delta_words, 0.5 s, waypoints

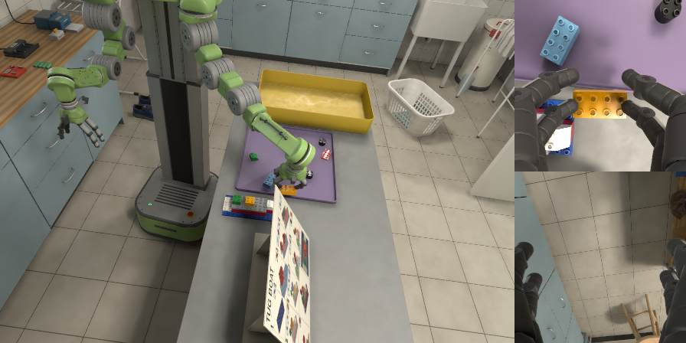R -608 937 1047, 0 100 0, 97 0 -24, 126, tips 18 -74 147, 18 74 147, -18 74 147, -18 -74 147. L 195 953 888, 2 93 37, 100 -1 -3, 41, tips 18 28 147, 18 -29 146, -18 -32 147, -18 32 147. Base. Camera 1044, 6 71 70, 100 -8 0

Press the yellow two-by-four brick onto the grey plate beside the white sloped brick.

R right 0 tipaway 0 L left 67 up 9 near 29 ccw 44 open 1t500500500i500500500m500517496r500483495 B500500500
